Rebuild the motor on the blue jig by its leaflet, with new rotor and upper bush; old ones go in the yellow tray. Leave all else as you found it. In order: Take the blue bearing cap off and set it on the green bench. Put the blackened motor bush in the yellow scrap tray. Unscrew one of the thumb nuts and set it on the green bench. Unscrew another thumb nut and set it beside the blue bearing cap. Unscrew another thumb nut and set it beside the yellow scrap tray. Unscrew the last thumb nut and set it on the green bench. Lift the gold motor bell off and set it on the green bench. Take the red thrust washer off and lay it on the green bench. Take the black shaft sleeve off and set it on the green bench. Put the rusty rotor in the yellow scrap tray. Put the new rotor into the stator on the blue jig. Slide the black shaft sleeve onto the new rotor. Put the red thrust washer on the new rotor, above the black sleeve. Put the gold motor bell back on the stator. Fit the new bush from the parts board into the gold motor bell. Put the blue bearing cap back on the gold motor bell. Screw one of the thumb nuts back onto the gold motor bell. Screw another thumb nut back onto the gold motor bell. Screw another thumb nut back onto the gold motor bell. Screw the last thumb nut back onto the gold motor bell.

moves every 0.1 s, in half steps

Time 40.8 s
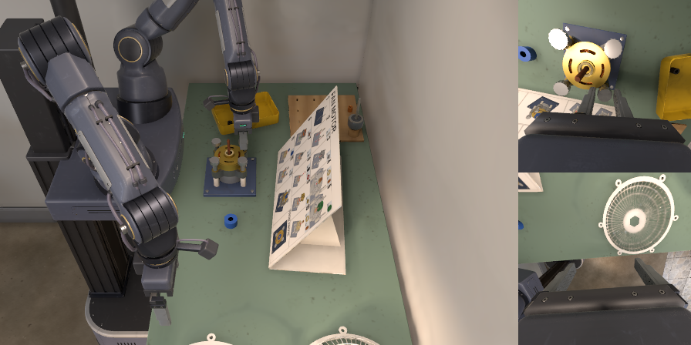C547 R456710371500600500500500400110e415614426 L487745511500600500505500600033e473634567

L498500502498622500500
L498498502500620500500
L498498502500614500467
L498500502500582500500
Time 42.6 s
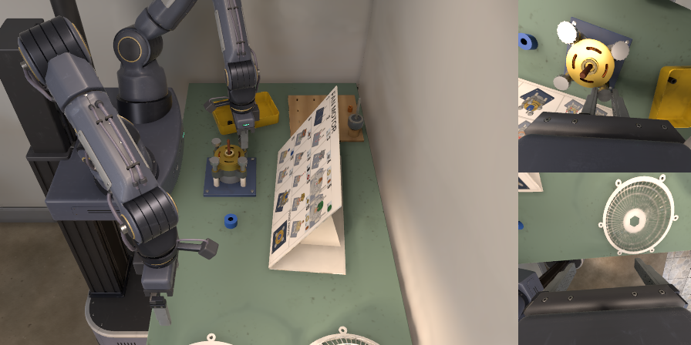C547 R456710371500600500500500400110e415614426 L487745511500600500468500595024e471632565

L498498502500382500500
L498498502500380500500
L498498502500380500500
L498498502500380500500
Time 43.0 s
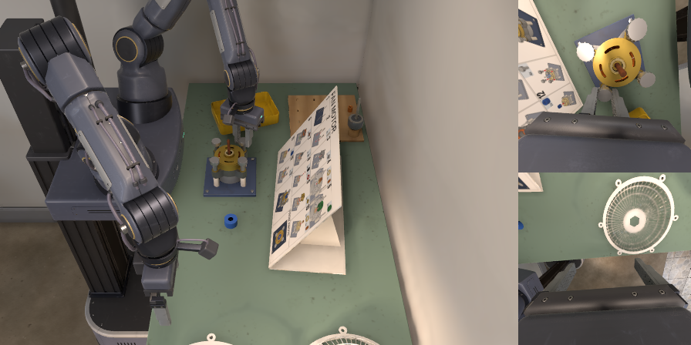C547 R456710371500600500500500400110e415614426 L487745511500600500406500534024e467627558

L498498502500382500500
L498498502500382500500
L498500502500380500500
L498500502500380500500
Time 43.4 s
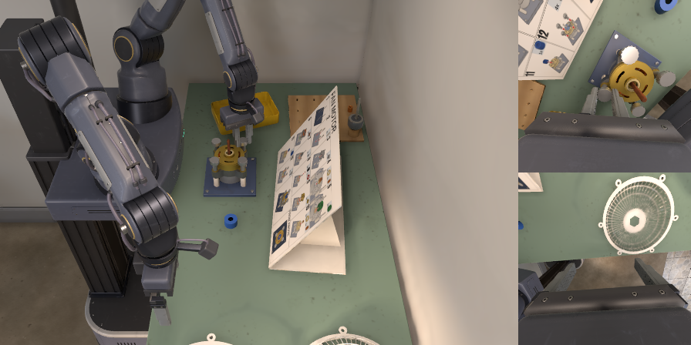C547 R456710371500600500500500400110e415614426 L487745511500600500414500449024e461623551

L498500502500380500500
L498500502500380500500
L498500502500380500500
L498498502500382500500
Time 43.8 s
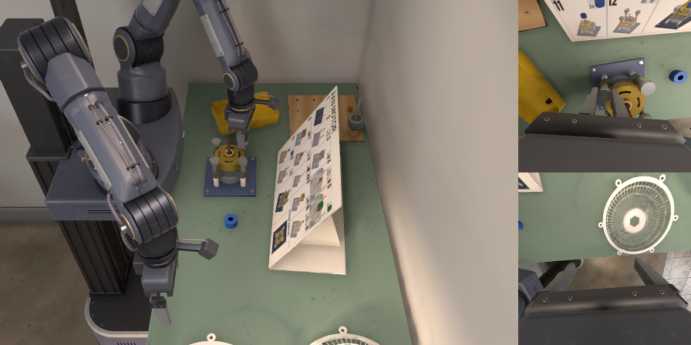C547 R456710371500600500500500400110e415614426 L487745511500600500486500401024e456621542

L498498502500380500500
L498498502500382500500
L498500502500380500500e477500465
L498500502500382500500
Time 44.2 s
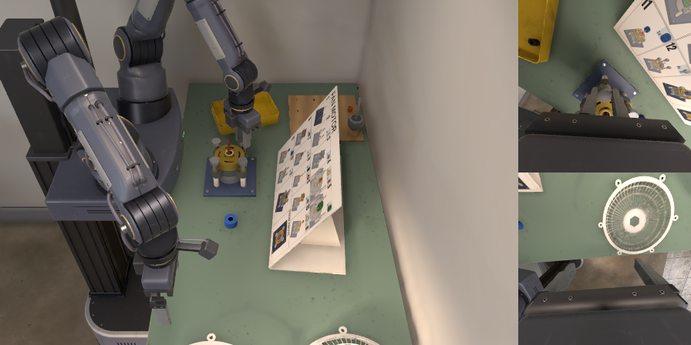C547 R456710371500600500500500400110e415614426 L487745511500600500569500428024e450621534

L498500502498380500500
L498500502498380500500
L498500502500382500500
L498500502500380500500
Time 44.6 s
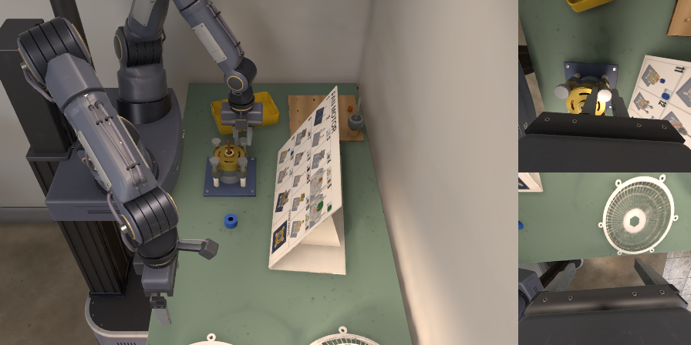C547 R456710371500600500500500400110e415614426 L487745511500600500600500508024e445621525

L498500502500380500500
L498500502500386500510
L498500502500420500509
L498500502500458500500
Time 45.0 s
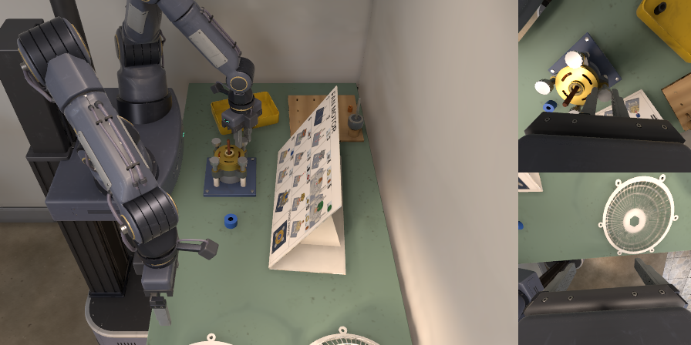C547 R456710371500600500500500400110e415614426 L487745511500600500565500576024e439624515

L498500502500482500500
L500498502500494500500
hold
hold
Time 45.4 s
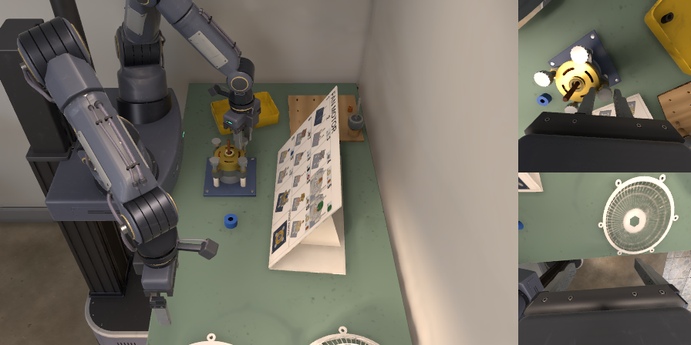C547 R456710371500600500500500400110e415614426 L487745511500600500558500582033e438625514

L497500504
hold
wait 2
L498498502500536500500
L498498502500572500500
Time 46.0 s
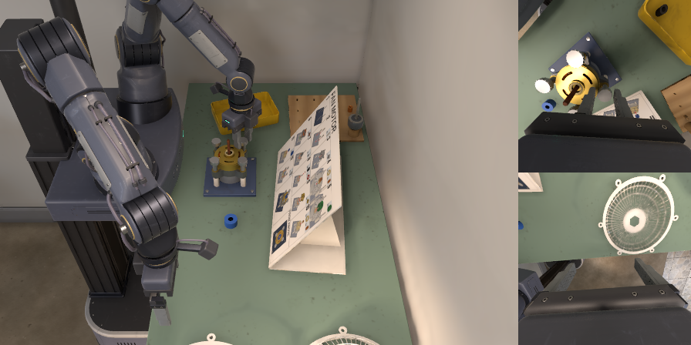C547 R456710371500600500500500400110e415614426 L487745511500600500571500570033e439624515

L498500502500596500500
L500500502500614500500
L498498502500620500500
L498498502498618500500
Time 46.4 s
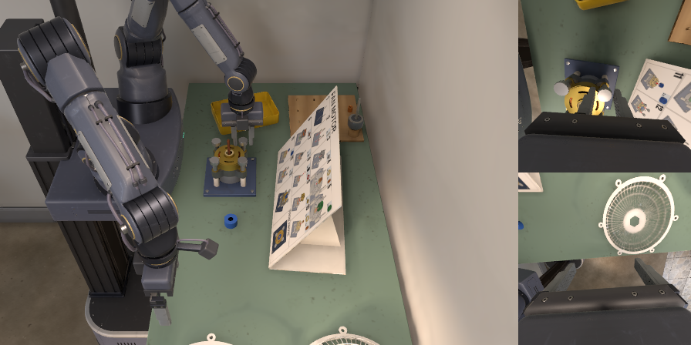C547 R456710371500600500500500400110e415614426 L487745511500600500600500493033e444622524

L498498502498620500500
L500500502500618500500
L500500502500616500500
L498498502500620500500
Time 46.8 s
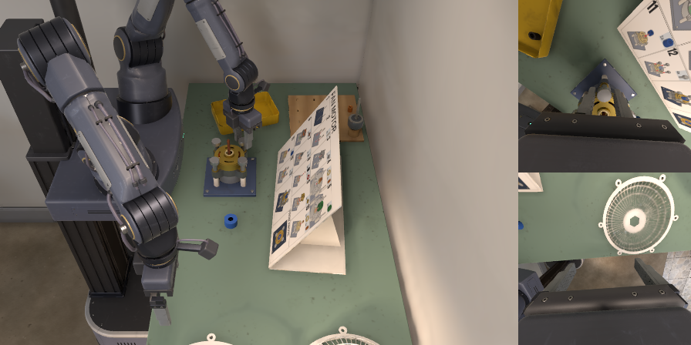C547 R456710371500600500500500400110e415614426 L487745511500600500557500418033e451621534

L498498502500618500500
L498500502500616500500
L500500502500618500500
L497498504500620500500
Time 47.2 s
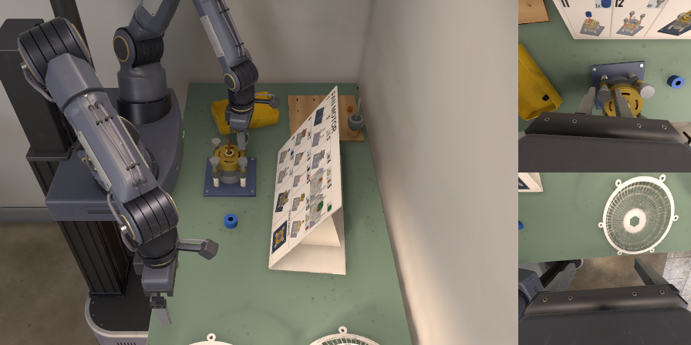C547 R456710371500600500500500400110e415614426 L487745511500600500472500404033e456622543

L497498504500618500500
L498500502500618500500
L498500502500616500500
L498498502500620500500
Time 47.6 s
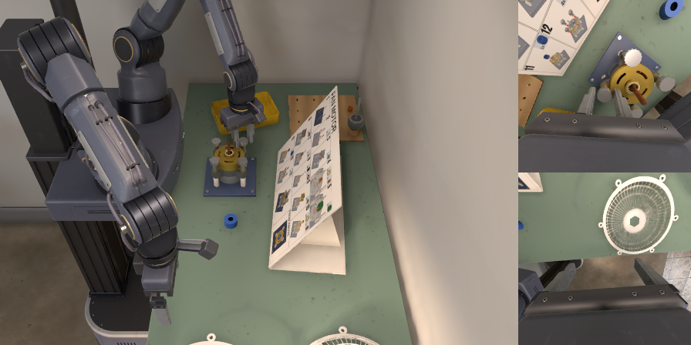C547 R456710371500600500500500400110e415614426 L487745511500600500408500462033e462624551

L498498502500618500500
L497500504500620500500
L498500502500620500500
L498500502498620500500
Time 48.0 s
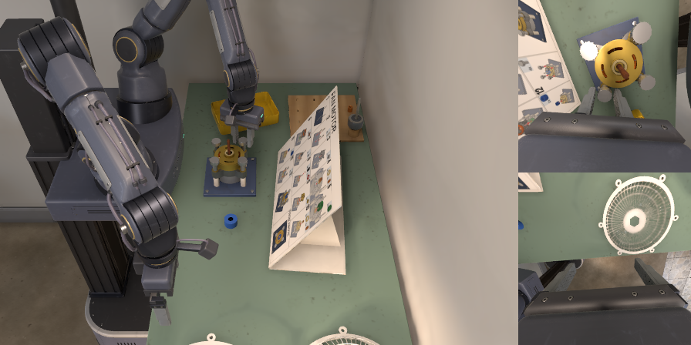C547 R456710371500600500500500400110e415614426 L487745511500600500412500548033e467628559

L498498502500620500500
L498498502500620500500
L500500502500620500500
L499500504500616500500
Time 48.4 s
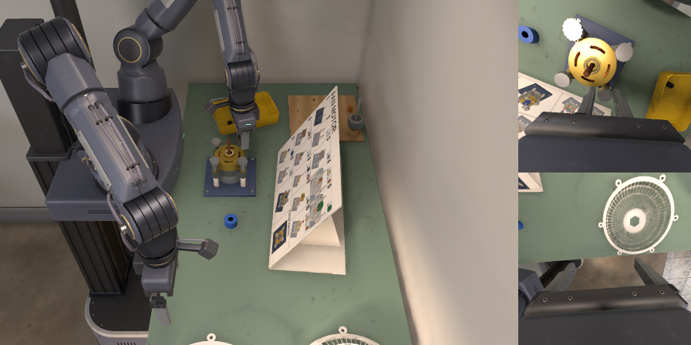C547 R456710371500600500500500400110e415614426 L487745511500600500483500599033e472632566

L498500502500620500500
L498498502498618500500
L498500502498620500500
L498500502500612500467
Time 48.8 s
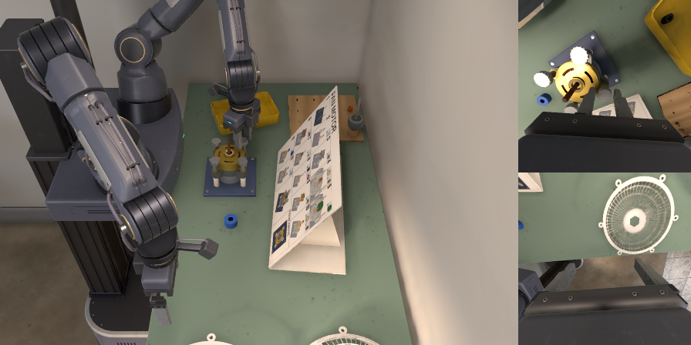C547 R456710371500600500500500400110e415614426 L487745511500600500566500576033e476638572

L498500502500582500500
L500498502500546500500
L498498502500518500500
hold
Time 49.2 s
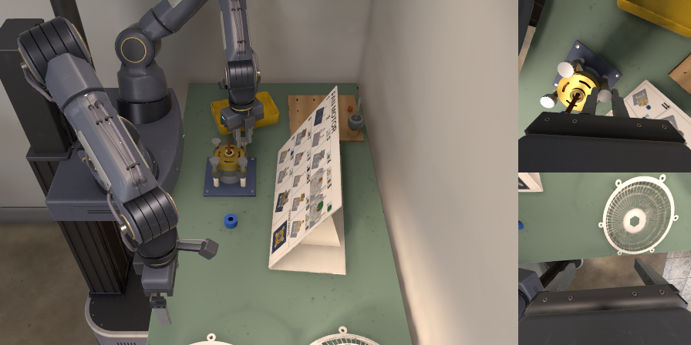C547 R456710371500600500500500400110e415614426 L487745511500600500586500552024e478641574

hold
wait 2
L498498502500466500500
L498498502500428500500
L498498502500404500500
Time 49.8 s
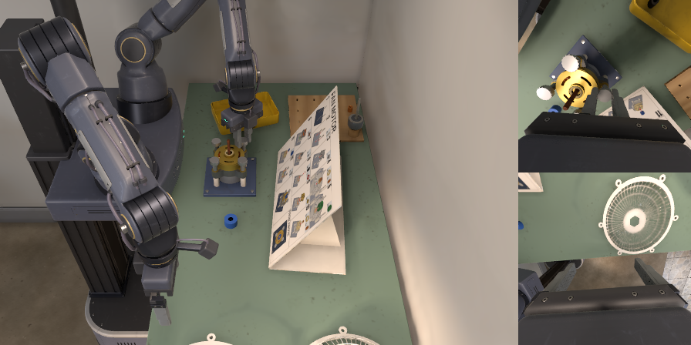C547 R456710371500600500500500400110e415614426 L487745511500600500570500572024e476639573

L498498502500388500500
L498498502500382500500e484476478
L498498502500380500500
L498496502500380500500
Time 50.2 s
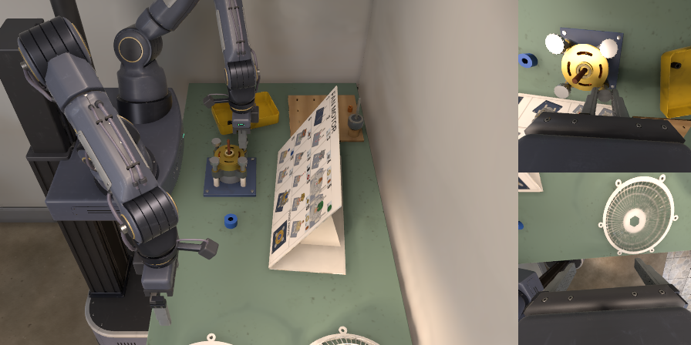C547 R456710371500600500500500400110e415614426 L487745511500600500490500600024e473634567

L498496502500382500500
L498496502500380500500
L498496502500380500500
L498496502500380500500
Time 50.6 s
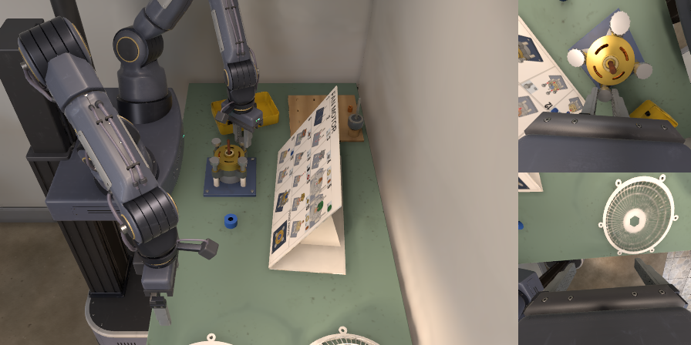C547 R456710371500600500500500400110e415614426 L487745511500600500416500554024e468628561

L498496502500382500500
L498496502500382500500
L498496502500378500500
L498496502500380500500
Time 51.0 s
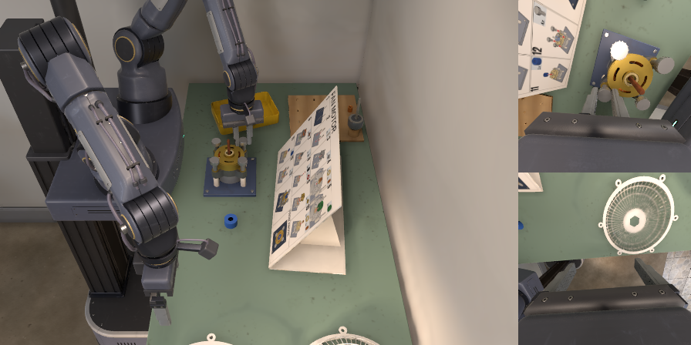C547 R456710371500600500500500400110e415614426 L487745511500600500405500469024e463625553

L498496502500380500500
L498494502500382500500
L498494502498382500500
L498494502498380500500
